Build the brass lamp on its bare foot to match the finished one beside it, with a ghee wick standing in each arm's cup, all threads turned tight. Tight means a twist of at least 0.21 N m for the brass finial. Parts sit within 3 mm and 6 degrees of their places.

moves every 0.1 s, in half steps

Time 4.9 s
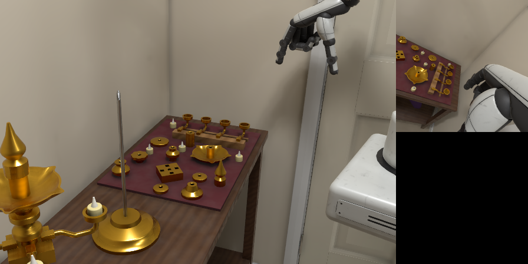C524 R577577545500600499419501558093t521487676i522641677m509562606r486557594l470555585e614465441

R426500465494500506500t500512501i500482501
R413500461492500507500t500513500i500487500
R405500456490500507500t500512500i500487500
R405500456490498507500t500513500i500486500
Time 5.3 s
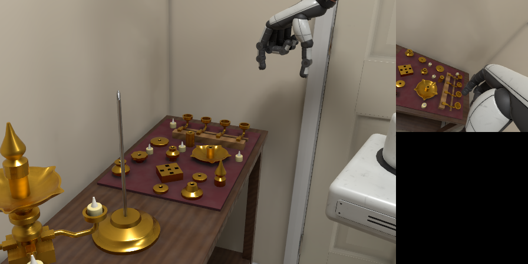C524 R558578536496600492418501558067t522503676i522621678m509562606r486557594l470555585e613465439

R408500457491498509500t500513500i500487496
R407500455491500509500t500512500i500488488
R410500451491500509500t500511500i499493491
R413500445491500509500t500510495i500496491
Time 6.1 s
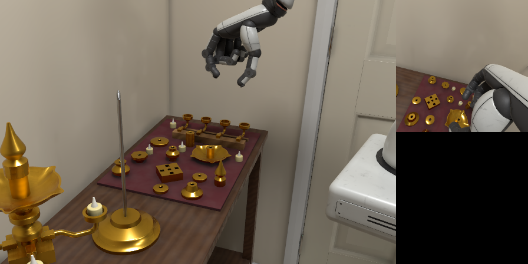C524 R520579510487597479418501557031t522528673i523599663m509562603r486557592l469556583e612465440

R438500420491500509500t500503495i500501500m500500501r500500501l501500500
R440500414490500510500t500508492i501497499m500500499r500500498l501500499
R444500414490500510500t500516494i502487497m500500495r500500496l501500496
R451500418490500507500t500511496i501490497r500500496
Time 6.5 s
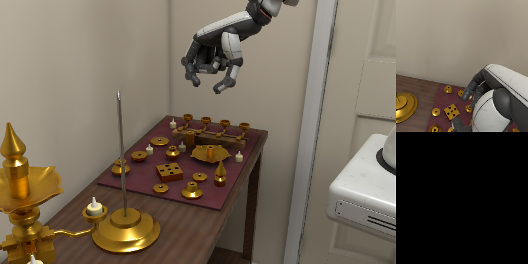C524 R507579491482594472418500557018t522539665i524594662m509562601r486557590l470556581e614465438

R463500431492500507500t499491497i498509502m500500503r500500503l500500502
R474500453494500506500m500500503r500500503l500500503
R488498477m500500503
R496498493t499496500m500500502r500500501l500500501
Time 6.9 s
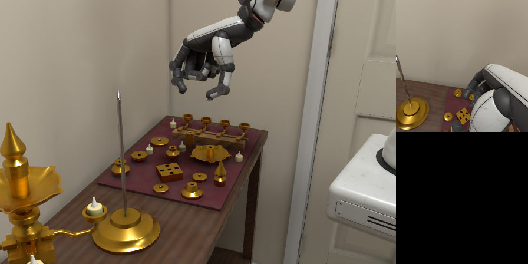C524 R502580483479593470418500557034t521528662i522605664m509562604r486557593l470556584e614465437

Rt498499501l500500501
hold
Rt501500500
hold
R503498501
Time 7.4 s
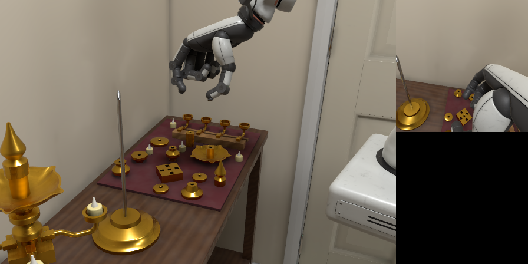C524 R502580483479593469418500557035t521527663i522605664m509562606r486557593l470556585e614465437

R503496501
hold
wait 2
R502502499
R502508499e500510500
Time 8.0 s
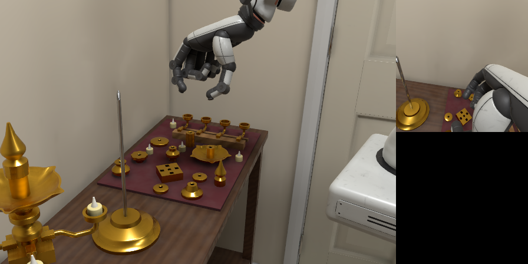C524 R502579483479593469418500557035t522527663i522605664m509562606r486557593l470556585e615465437

R501518502e500520500
R501528502e500532500
R502536499e500538500
R502546499e498540501
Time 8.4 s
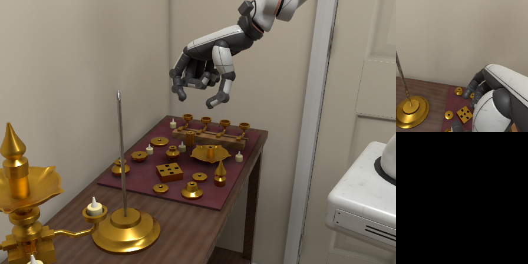C524 R502586483479593469418500557035t522527663i522605664m509562606r486557593l470556585e615471437

R500552500e494542506
R501548502e496542502
R503542501e500542500
R502538499e502542499
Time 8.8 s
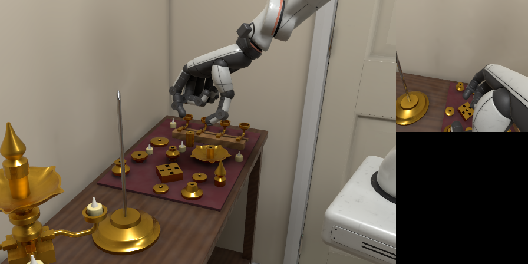C524 R502596483479593469418500557035t522527663i522605664m509562606r486557593l470556585e614480438

R502540499e502542499
R500540500e500542500
R501542502e498540501
R503540501e500542500
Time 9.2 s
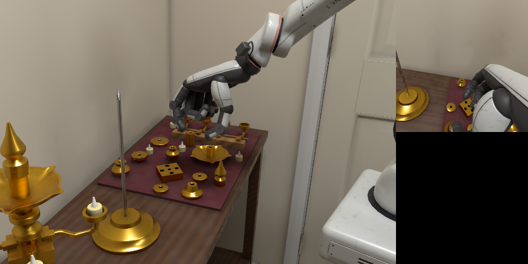C524 R502605483479593469418500557035t522527663i522605664m509562606r486557593l470556585e614489438

R502540499e502542499
R502538499e502542499
R500540500e500540500
R501538502e502540499
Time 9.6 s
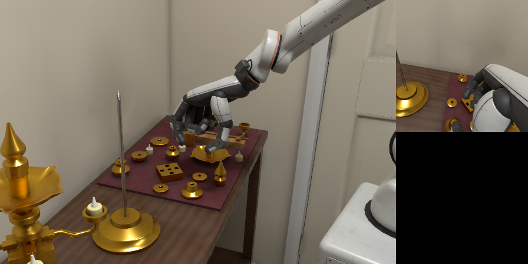C524 R502614483479593469418500557035t522527663i522605664m509562606r486557593l470556585e614498438

R502538499e502540499
R502538499e502540499
R500542500e500542500
R501542502e500542500
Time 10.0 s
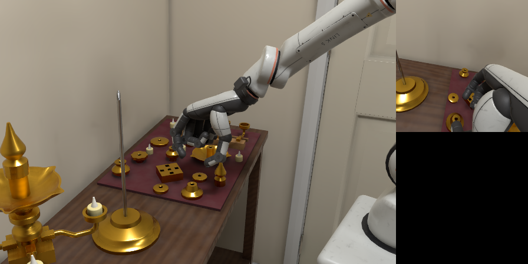C524 R502623483479593469418500557035t522527663i522605664m509562606r486557593l470556585e614507438

R503540501e500542500
R503540501e502542499
R500538500e502542499
R500536500e504542498
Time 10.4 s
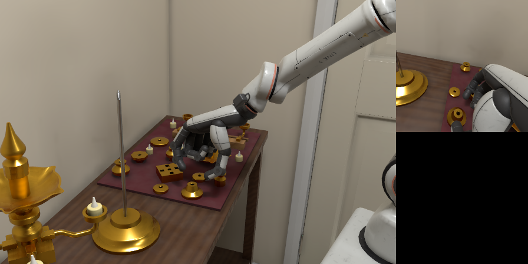C524 R502633483479593469418500557035t522527663i522605664m509562606r486557593l470556585e614516438

R500526500e506540494
R503516501e505528497
R503506501
hold
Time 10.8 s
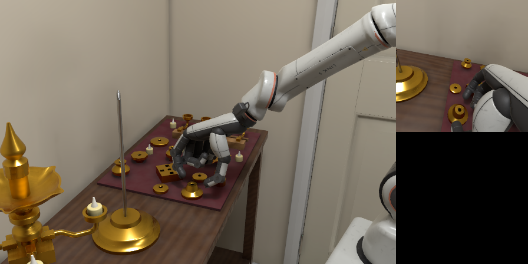C524 R502636483479593469418500557035t522527663i522605664m509562606r486557593l470556585e615522437

hold
hold
R500500500
hold
R500500500500494500500
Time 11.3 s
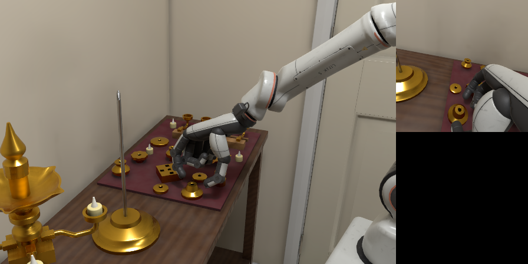C524 R502637483479593469417500556035t522527663i522605664m509562606r486557593l470556585e615522437

R501500502500486500500
R499500503498482501500
R501500502498484501500
R501500502501490502500
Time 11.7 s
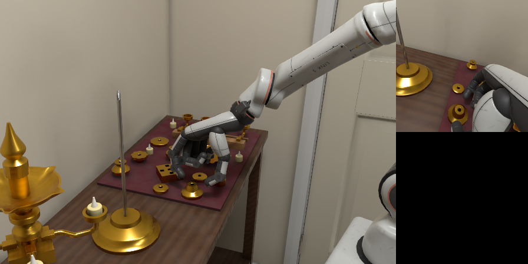C524 R502637483483593467411500546035t522527663i522605664m509562606r486557593l470556585e612522440

hold
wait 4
R502500499
hold
hold
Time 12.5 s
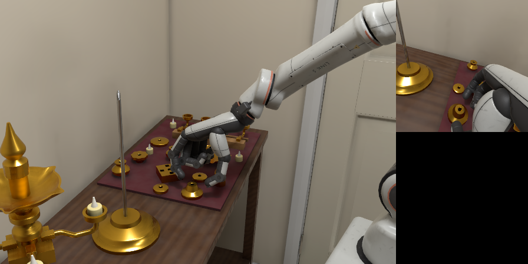C524 R502637483482593467411499546035t522527663i522605664m509562606r486557593l470556585e611522440

R488518500
R479536500
R484546500
R496542500
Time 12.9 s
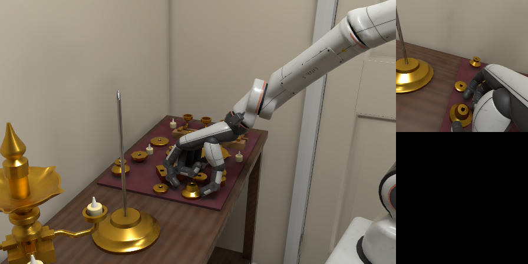C524 R499644483483593467411500545035t522527663i522605664m509562606r486557593l470556585e606522444

R501524502
R503512501500500500500
R502512499t497500501
hold
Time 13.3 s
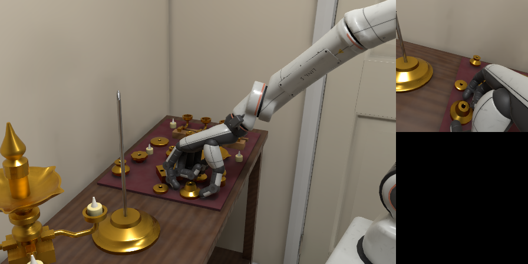C524 R499645483483593466411500545035t524527662i522605664m509562606r486557593l470556585e604523445

Rt496500501
Ri500501501
Rt495500501
hold
R502510499t494500501
Rt494500502
R502508499i499502501
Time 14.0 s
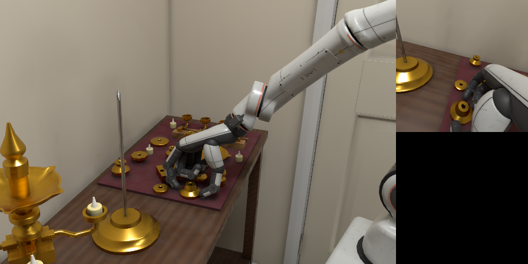C524 R499645483483593466411500546034t524527663i522605664m509562606r486557593l470556585e605523445

Rt493500502
R502504499
R502490499t493499501
R502472499
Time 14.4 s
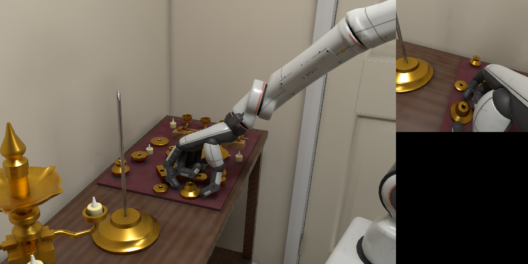C524 R499643483483593466411501545035t518528664i521607665m509562606r486557593l470556585e605523444

R502448499t498499500i500499500
R504438500t503500499
R517470498t504500499
R525508496t504500499
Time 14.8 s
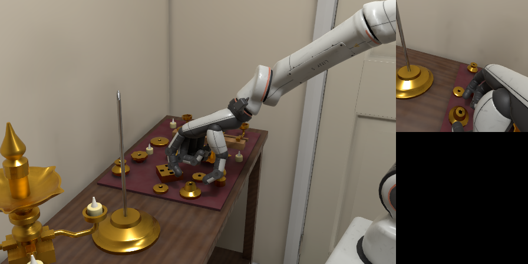C524 R502635482483593467411500545035t520527663i521606665m509562606r486557593l470556585e612522440

R520516496i500500499
hold
hold
hold
R484506504
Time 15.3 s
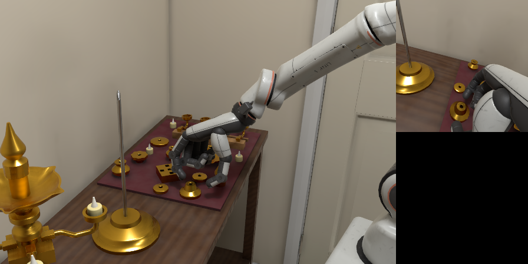C524 R503637482483593467411500545035t522527663i522606664m509562606r486557593l470556585e612522439

R473516508
R475528509
R489534504
R496536502
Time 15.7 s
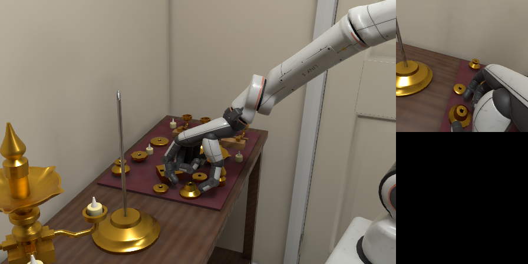C524 R498642483483593466411500545035t522527663i522606664m509562606r486557593l470556585e605522444

R500532500
R503518501
R502512499
Ri500500501
Rt497500501
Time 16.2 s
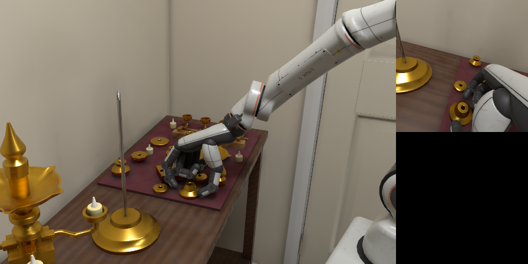C524 R498645484483593466411500545035t524527662i522605664m509562606r486557593l470556585e604523446

hold
Rt496500501
R501510497t495500502
R501508497
hold
Rt495500502
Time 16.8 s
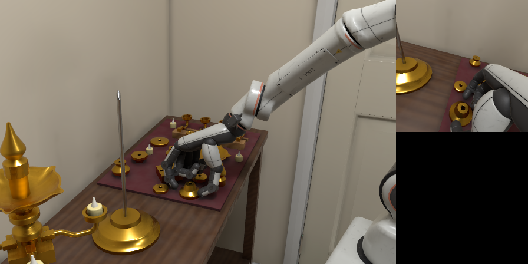C524 R498645483483593466411500546035t523527663i522605664m509562606r486557593l470556585e604523446

R502504499t495500501
R502488499t494500501
R502470499501502502500
R502446499501508502500
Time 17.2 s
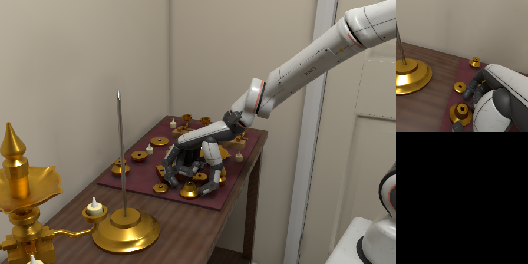C524 R498642483483593466411500546035t518527664i522606665m509562606r486557593l470556585e606523444

R507440496500514500500t503500500
R517470493500516500500t504500499
R525508491500514500500
R518516495500510500500
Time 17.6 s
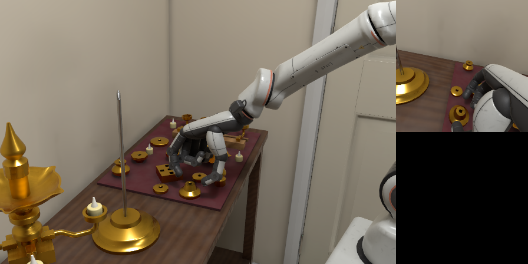C524 R501636482479593469417500556035t521527663i522606665m509562606r486557593l470556585e614522438

R506506499
hold
hold
R489506504
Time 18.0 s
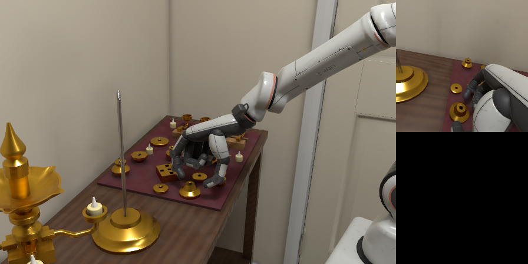C524 R502637482478593469418500557035t521527663i522606665m509562606r486557593l470556585e615522437

R478516510
R480530509
R491536505
R498534501
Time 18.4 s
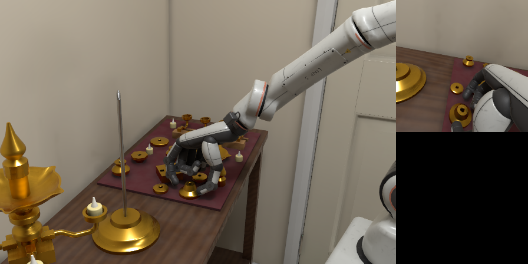C524 R498644484479593469418501557035t521527663i522606665m509562606r486557593l470556585e608522442

R500528500
R502516499
hold
R502512499
Ri499500500
Rt498500501
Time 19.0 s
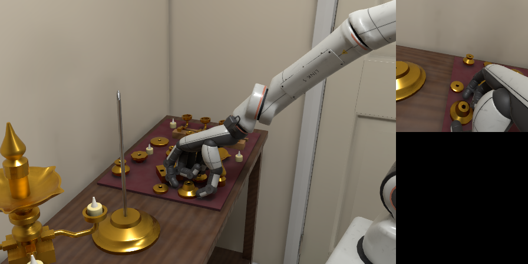C524 R498645484479593469418500557035t523527662i522605664m509562606r486557593l470556585e606522443

hold
R502510499t497500502
hold
R502508499t496500502
Ri499501501
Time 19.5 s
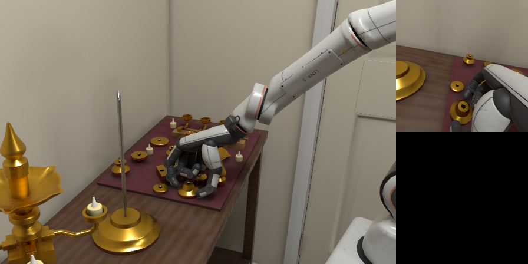C524 R498645484479593469418501557035t524527663i522605664m509562606r486557593l470556585e606522443

R501504497t495500501
R501490497
R502470499
R502448499t498499500
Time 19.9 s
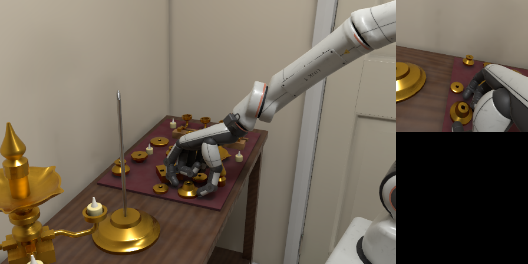C524 R498642484479593469418501557035t519528664i521606665m509562606r486557593l470556585e608522442

R506440499t502499500i500500499
R516468496
R525504491t502500499
R519516492
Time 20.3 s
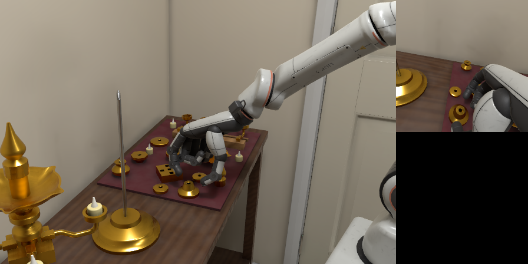C524 R501636483478593469418500557035t521527664i522606664m509562606r486557593l470556585e614522438

hold
hold
hold
R486506508
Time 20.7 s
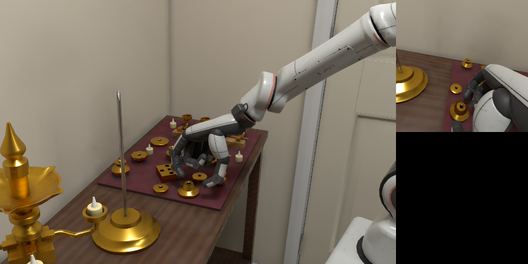C524 R502637482479593469418500557035t521527663i522606664m509562606r486557593l470556585e614522438

R474514512
R478528510
R489536506
R496536502
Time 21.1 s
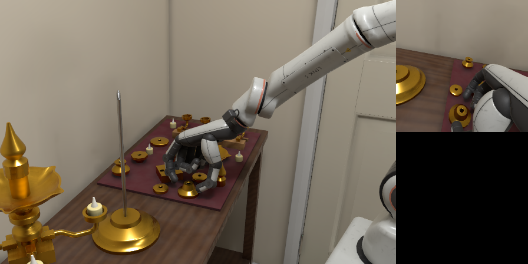C524 R497642484479593469418501557035t521527663i522606664m509562606r486557593l470556585e607522443

R500528500
R500516500
Rt499500501
Ri500500501
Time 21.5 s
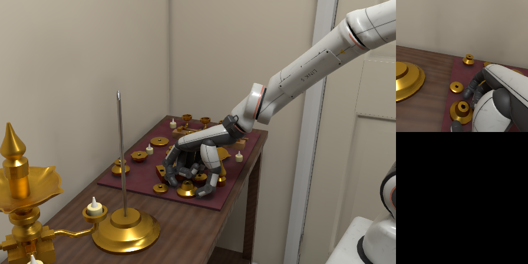C524 R497645484479593469418501557035t523527662i522606664m509562606r486557593l470556585e605522444

Rt498500501
Rt497500501
R501510497
Rt496501501i499501501
R501508497
hold
R502506499t496501501
R502504499
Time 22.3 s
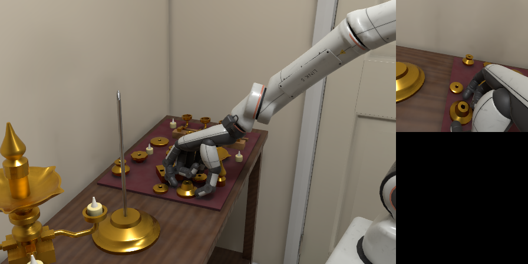C524 R497645484479593469418501557035t523527663i522605664m509562606r486557593l470556585e606522444

R502490499t495501501
R502470499t495501501
R502446499t498500501
R505438497t502500500
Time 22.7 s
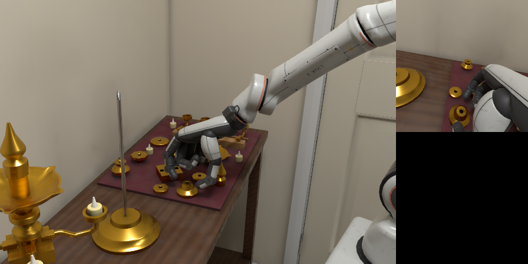C524 R497637484478593469418500557035t518528664i521606665m509562606r486557593l470556585e609522441

R515470494t503500499
R523506492
R519516494
hold
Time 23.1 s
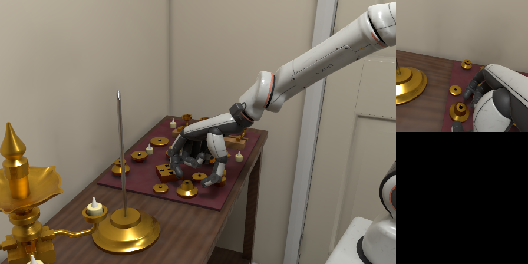C524 R501637483478593469418500557034t521528663i521606665m509562606r486557593l470556585e614522438

hold
hold
R488508507
R476518511
R477528508
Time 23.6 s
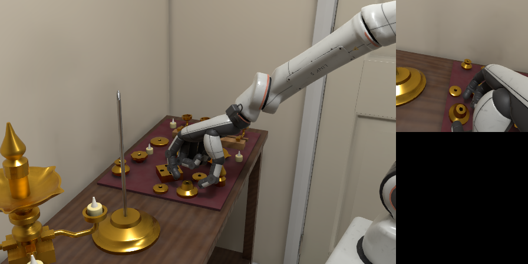C524 R498639484479593469418500557034t521528663i521606665m509562606r486557593l470556585e610522441

R489534504
R496536502
R502530499
R503516501
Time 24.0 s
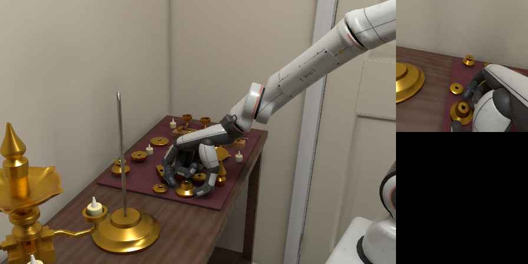C524 R496645485479593469418500557034t522528662i522605664m509562606r486557593l470556585e605522444

Rt499499501
Ri500501500
Rt498499501
hold
Rt497499501
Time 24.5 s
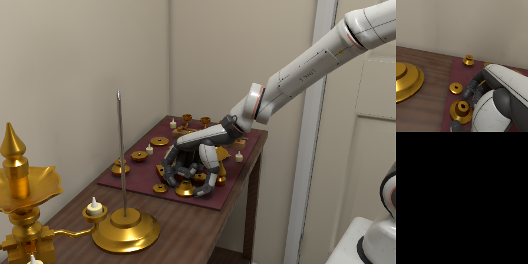C524 R496645485479593469418500557034t524527662i522605664m509562606r486557593l470556585e605523444

R501510497t496499502
R501508497i499502501
Rt496499502
R502508499t496499502i499502501
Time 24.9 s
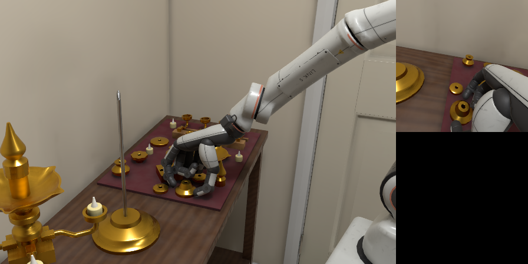C524 R496645485479593469418501557034t523528663i522605664m509562606r486557593l470556585e605523444

R502504499t495499502i499502501
R502490499
R502474499501496502500
R500462500501488502500i500499500
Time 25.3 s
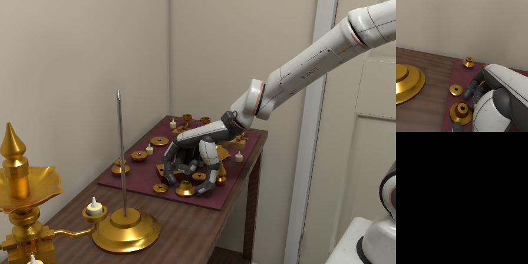C524 R496641485479593468417500555036t519527664i521607665m509562606r486557593l470556585e606522443

R500462500501480502500t502500499
R499466503500472500500
R499468503500466500500t503500499
R499466503500464500500
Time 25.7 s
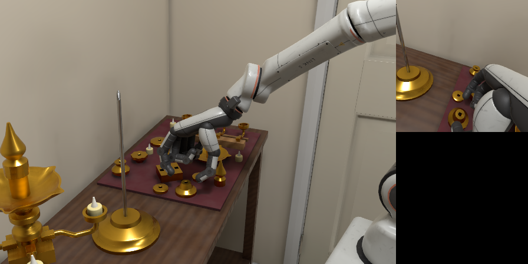C524 R496634485487593466407500536035t521527663i521606665m509562606r486557593l470556585e606522444

R498466501498464501500
R498470501498464501500
R499476503498462501500
R502482504497464499500
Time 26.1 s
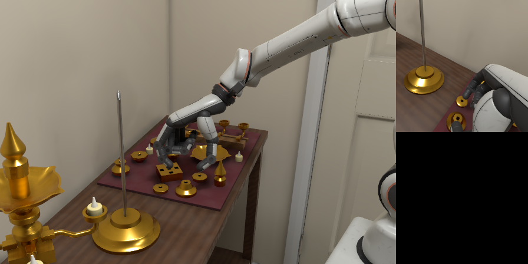C524 R496628485496593463400499509035t522527663i521606665m509562606r486557593l470556585e601523449

R500488504497464499500
R502494504500464500500
R502502504500464500500
R502508504497466499500
